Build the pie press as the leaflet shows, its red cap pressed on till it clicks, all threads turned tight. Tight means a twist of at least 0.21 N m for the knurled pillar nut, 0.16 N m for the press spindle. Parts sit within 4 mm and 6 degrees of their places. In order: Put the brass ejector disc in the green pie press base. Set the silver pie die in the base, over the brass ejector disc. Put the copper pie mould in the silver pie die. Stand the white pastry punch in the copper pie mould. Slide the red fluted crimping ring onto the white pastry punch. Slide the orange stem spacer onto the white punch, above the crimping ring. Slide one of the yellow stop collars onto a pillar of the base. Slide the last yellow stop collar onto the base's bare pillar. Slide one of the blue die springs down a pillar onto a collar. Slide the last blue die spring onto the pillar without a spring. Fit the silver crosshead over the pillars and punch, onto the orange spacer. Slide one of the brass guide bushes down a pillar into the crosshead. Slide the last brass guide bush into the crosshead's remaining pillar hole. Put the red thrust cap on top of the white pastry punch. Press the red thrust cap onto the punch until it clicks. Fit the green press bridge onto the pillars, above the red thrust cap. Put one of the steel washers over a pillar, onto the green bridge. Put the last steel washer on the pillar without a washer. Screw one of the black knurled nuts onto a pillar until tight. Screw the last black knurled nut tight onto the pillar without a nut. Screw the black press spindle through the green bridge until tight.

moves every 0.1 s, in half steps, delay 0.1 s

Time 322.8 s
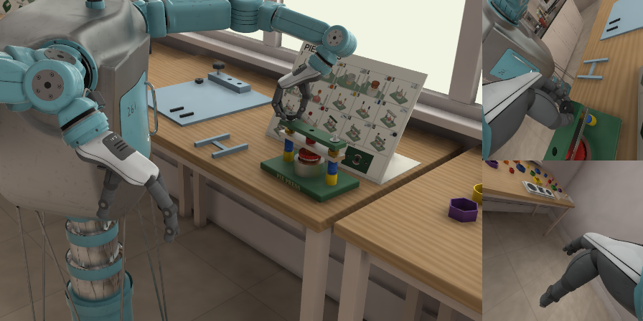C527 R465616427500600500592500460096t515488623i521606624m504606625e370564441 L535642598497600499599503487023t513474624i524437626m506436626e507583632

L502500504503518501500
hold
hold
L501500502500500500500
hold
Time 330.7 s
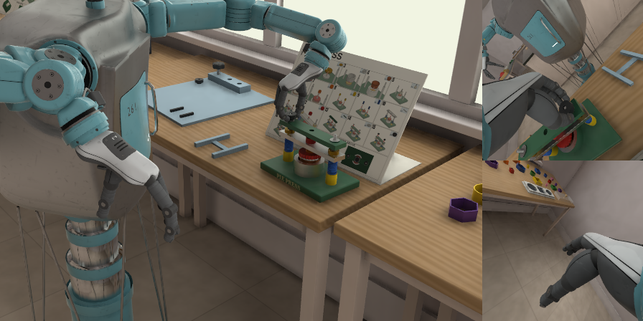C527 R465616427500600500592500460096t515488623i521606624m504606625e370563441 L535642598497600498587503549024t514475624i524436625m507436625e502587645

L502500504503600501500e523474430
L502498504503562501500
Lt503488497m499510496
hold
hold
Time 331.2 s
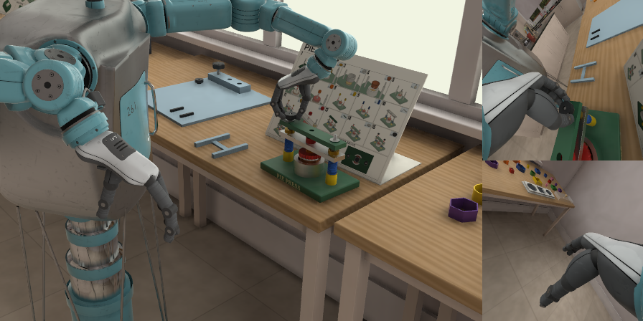C527 R465616427500600500592500460096t515488623i521606624m504606625e370563441 L535642598497600500599503483024t513475624i524437625m506436625e507583632

L500500500500500500500
hold
hold
hold
L500500500500500500500
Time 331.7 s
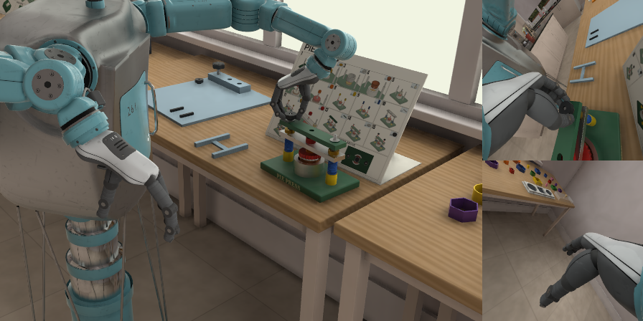C527 R465616427500600500592500460096t515488623i521606624m504606625e370563441 L535642598497600500598503482023t513475624i524437625m506437625e507583632

hold
Lt504487497i499507498
hold
Lt503488498i499506499m500508497
L503500501501494502500t501494499i499503499m500504499
L503500503501488502500t499500500i499500500m500499500
L503500503501458502500t500501500i500499500
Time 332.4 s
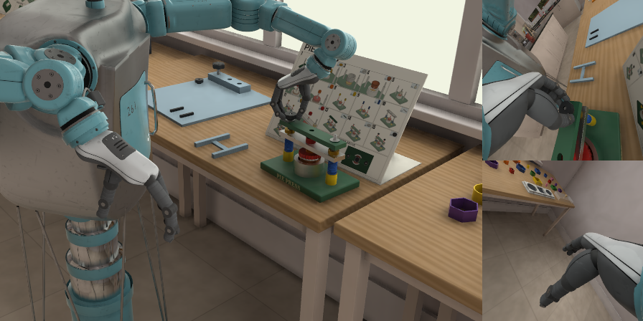C527 R465616427500600500592500460096t515488623i521606624m504606625e370563441 L535642598497600500599503485025t513476624i524436625m506436626e507583632

L503500501501420502500t501502500i500498500m500499500
L501500502501394502500t501503500i500498500m500499500e477502565
L500500500501386502500t501504500i500497500m500498499
L499498498501384502500t500502500
L499498498499384503500t500500499e445494593
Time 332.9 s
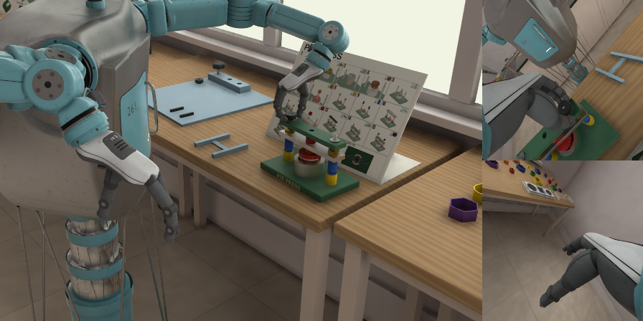C527 R465616428500600500592500460096t515488623i521606624m504606625e370563441 L536643598498600499576502565033t514480624i524432625m506431625e500584649

L500498500499386503500t500499500
L499496498498386501500
L499498498498390501500
L500498500498394501500e440474554
L500500500498404501500
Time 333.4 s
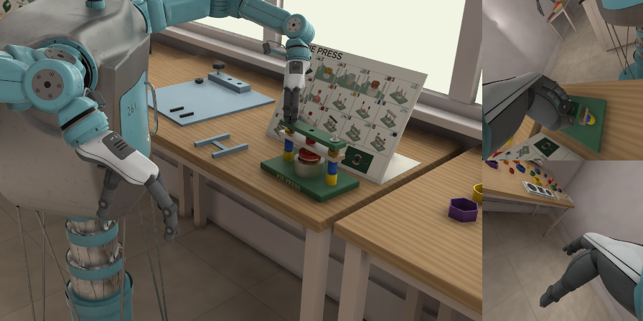C527 R465616428500600500591500460096t515488623i521606624m504606625e370563441 L536643599500600499488501599032t514479624i524432625m506431625e483580669

L500498500498418501500
L500500500498428501500i500500499
L500500500498432501500e486492512
Re500502500 L500500500498432501500m500502500e490514508
L502500499500428500500m500501500e501530502
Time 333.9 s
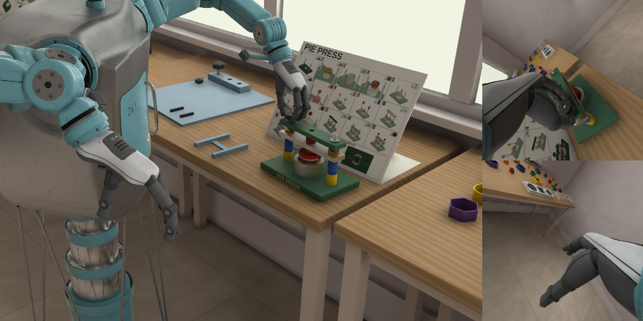C527 R465616428500600500592500460096t515488623i521606624m504606625e370563441 L535643598501600498433502574032t514479624i524431625m506431625e478576673

L503500501502424499500
L503500501502412499500
L503498501500400500500
L503498501499392498500i500501501
L503498501501390497500e576490422
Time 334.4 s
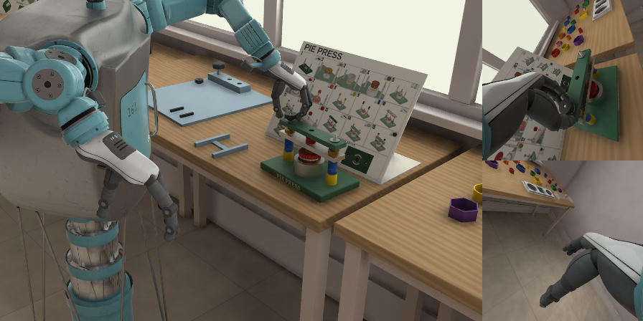C527 R465616428500600500591500460096t515488623i521606624m504606625e370564441 L536642599502600500400502495032t514479624i524431625m506432625e487580666

L502500499502388499500i500498500m500497500
L502500499503388501500t501500500i500497500
L500502500501388502500m500497500e557488406
L498502501501388502500e546458400
L498500501503388501500e534442402
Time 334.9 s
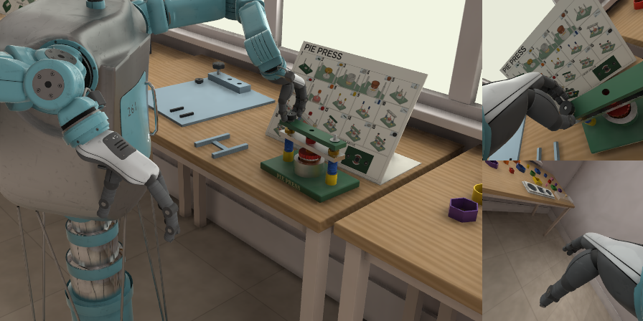C527 R465616428500600500592500460096t515488623i521606624m504606625e370563441 L536642599501600501442502419035t514479624i524429625m506429625e501579648

L500500500503392501500e522444411
L502498499502428499500e510464444
L502496499500470500500
hold
hold
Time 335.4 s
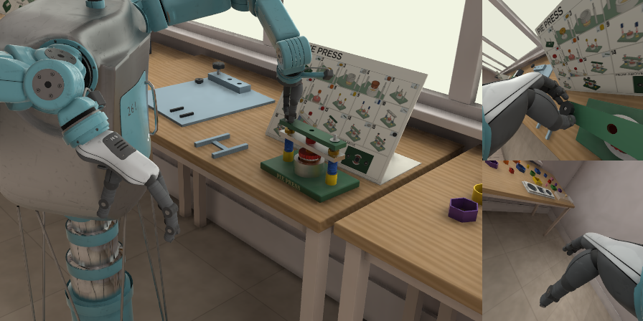C527 R465616427500600500591500460096t515488623i521606624m504606625e370563441 L536642599499600503502503400035t515479624i524429625m506429625e505569630

L500502500
Lt500499500
hold
L500502500
hold
hold
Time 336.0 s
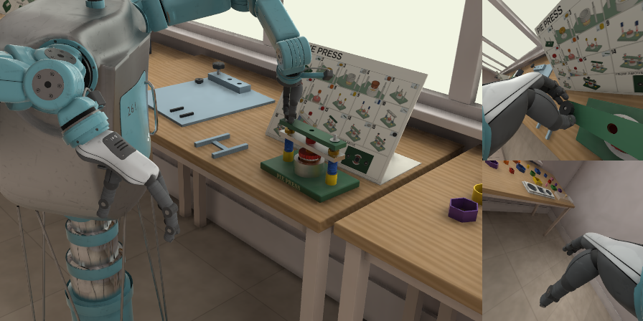C527 R465616428500600500592500460096t515488623i521606624m504606625e370563441 L536643599499600503501503400035t515479624i524429625m506429625e505569630

hold
Lt500500501i500504500m501504500
hold
Li500505500m500504500
Li500505500m500505500
Lt500500499i500505500m500505500
Li500505500m500505500
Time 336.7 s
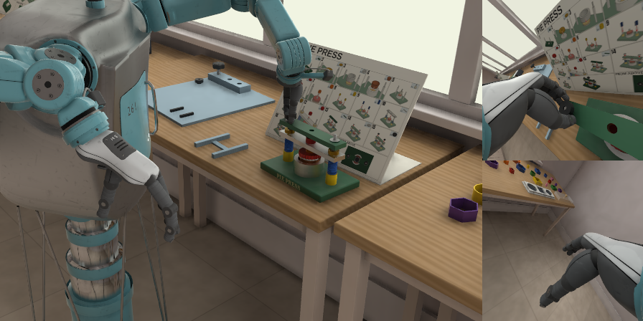C527 R465616428500600500592500460096t515488623i521606624m504606625e370563441 L536643599499600503501503400030t515479625i524434625m506433625e505569630

Li500505500m500505500
Lt500498500i499500500m499500500
Lt501486498i499505498m500505498
Lt503472493i498511496m499510495
Lt504463487i497517493m499516492
Lt504466487
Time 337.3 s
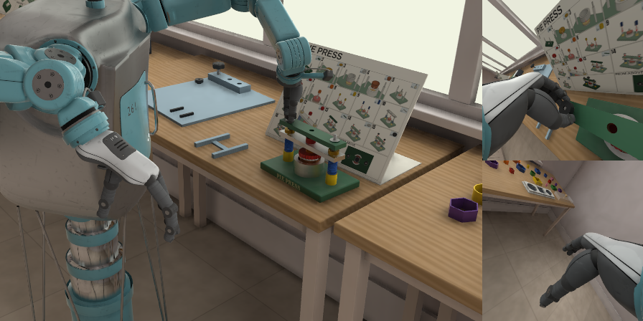C527 R465616427500600500592500460096t515488623i521606624m504606625e370563441 L536643598499600503501503400023t515476624i524438625m506438625e505569630

L501500502500520500500t504465487i497519493m499518492
L501500502500562500500
L501500502499596498500e478472546
L500500500499610498500t504465486m501516493
L500500500500612500500
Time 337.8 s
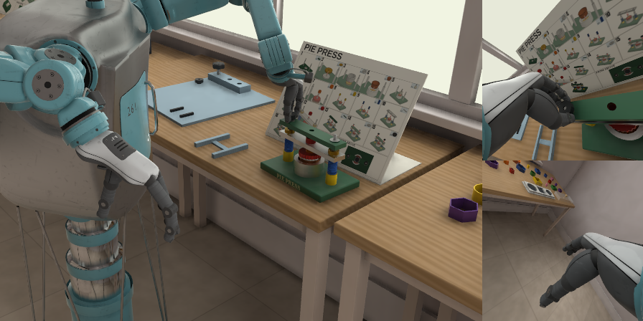C527 R465616428500600500592500460096t515488623i521606624m504606625e370563441 L536643599502600502445503417021t515475624i525439625m504440625e501565639

L498502501499612503500
L497502499498610501500e443530609
L497502499498610501500
L497502499498610501500
L496502500498606501500
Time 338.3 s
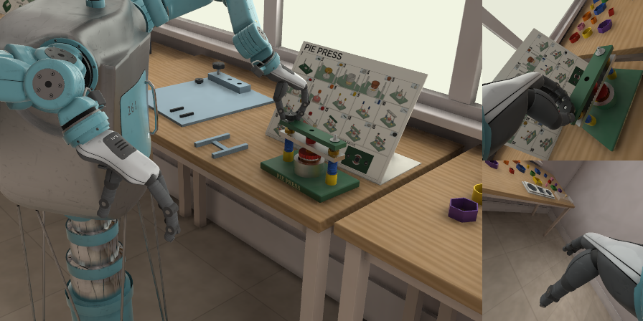C527 R465616428500600500592500460096t515488623i521606624m504606625e370563441 L536643598502600500400502492021t515475624i525438626m506439625e490569660

L496502500498598501500
L496502502498582501500i495520492m499517491
L494502502498568501500
L496502502499562503500
L497502503499562503500e499510503
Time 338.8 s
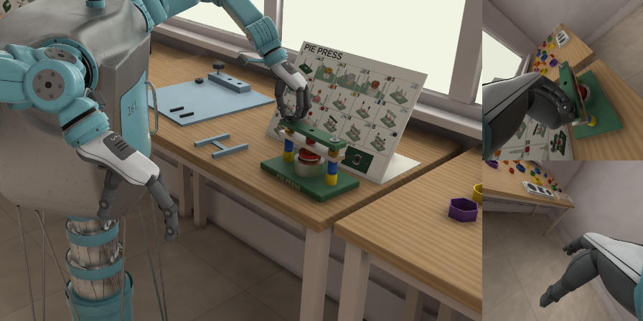C527 R465616427500600500592500460096t515488623i521606624m504606625e370563441 L536643598502600498428503569021t515474624i523437626m505439625e478571672

L497502503499562503500e502528506
L497502503499562503500
L497500503501562502500
L497500503501564502500t502467487i498522491
L497500503499564503500
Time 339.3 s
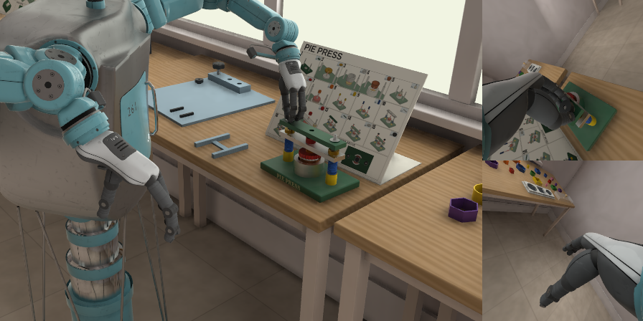C527 R465616427500600500591500460096t515488623i521606624m504606625e370563441 L536643598501600498476503597021t516474624i523436626m505439625e482578670

L498500505499562503500
L498500505499562503500e540510465
L497500503501564502500
L498500505501564502500t501467487
L498500505502564504500
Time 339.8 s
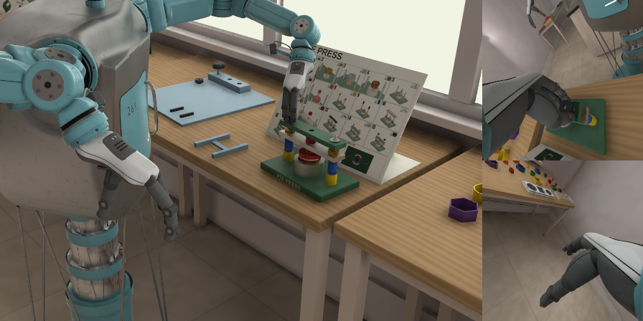C527 R465616427500600500591500460096t515488623i521606624m504606625e370563441 L536643598500600497532503595021t516474624i524437626m505439625e491582662

L498500505502564504500e543504446
L498500505501564502500
L498500505501564502500
L499500507501564502500
L499500507501560502500t498467487e528498448
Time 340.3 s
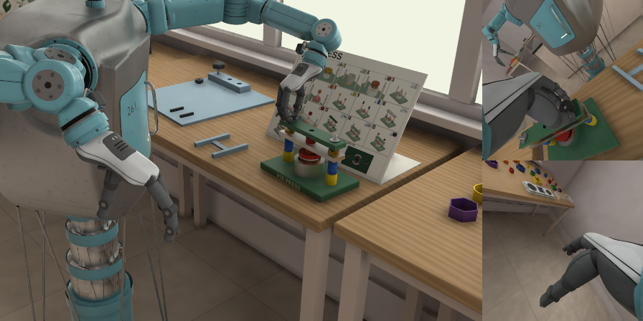C527 R465616427500600500592500460096t515488623i521606624m504606625e370563441 L536643597498600497575504566021t517474624i524436626m505440625e499583651

L499500507503546501500
L499500507503532501500
L499500507501524502500t494468487
L499500507501522502500
L499500507503522501500t492468487
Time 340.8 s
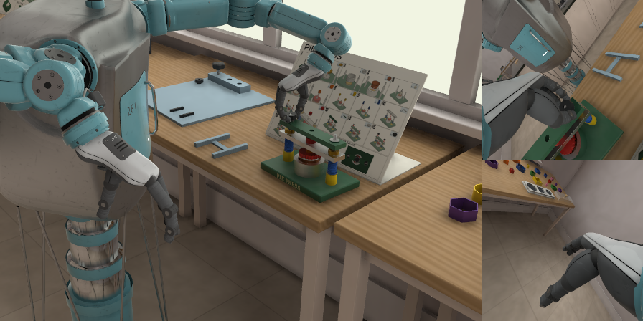C527 R465616427500600500592500460096t515488623i521606624m504606625e370563441 L536643598497600498592503538020t520473624i525437626m504440625e504583642

L499500507503522501500
L499500507501522502500
L499500507501524502500t490468487
L501500502500498500500
hold
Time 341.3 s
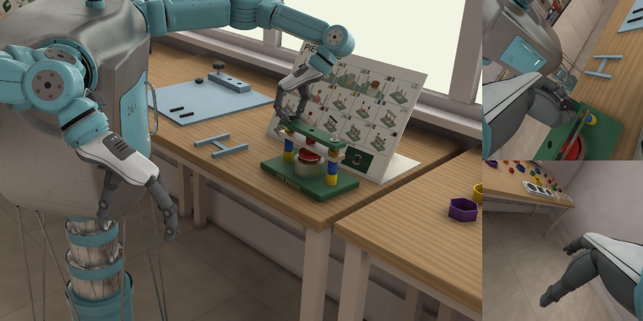C527 R465616427500600500591500460096t515488623i521606624m504606625e370563441 L536643597497600499598503522019t520473624i525436626m504441625e505583638

hold
Lt490468487
hold
L501500502500500500500
hold
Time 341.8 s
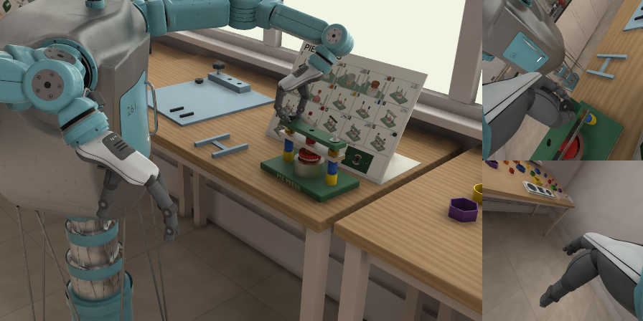C527 R465616427500600500592500460096t515488623i521606624m504606625e370563441 L536643598498600498596502528020t518473624i525437626m504440625e505583639

Lt490468486
hold
Lt495471489i496520492m502515493
Lt495487496i498509497m501507497
L501500502501502502500t501500500i499500500m499500500
Lt500501500i499499500m499499500
Lt499502500i500499500m500498500
Lt499502500i500499500m500498500
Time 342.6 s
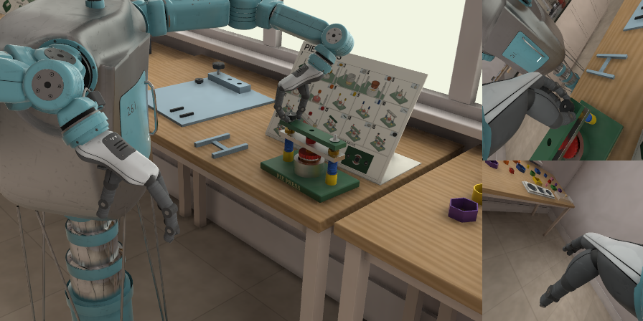C527 R465616427500600500592500460096t515488623i521606624m504606625e370563441 L536643597498600498596502528024t518475624i525433626m503438625e505583639

Lt499504500i500498500m500496500
Lt499508500i499491499m501488500
Lt498507500i499489499m502484500
Lt498504500i499493499m503486499
Lm502495500
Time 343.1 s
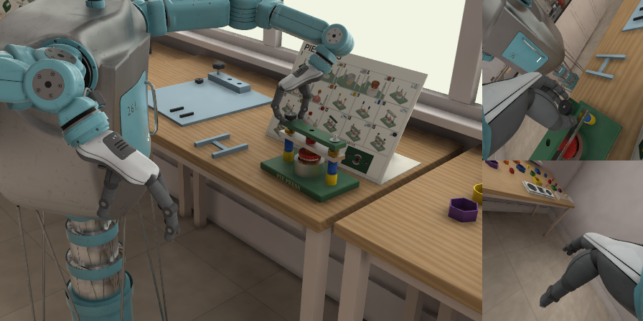C527 R465616428500600500592500460096t515488623i521606624m504606625e370563441 L536643598498600499596503527043t516482624i525424625m504425625e505583639

Lm501501500
Li500501500
L500498500500468500500
L500498500500422500500
L499496503500394500500e454494590
L498494501500388500500m501501500
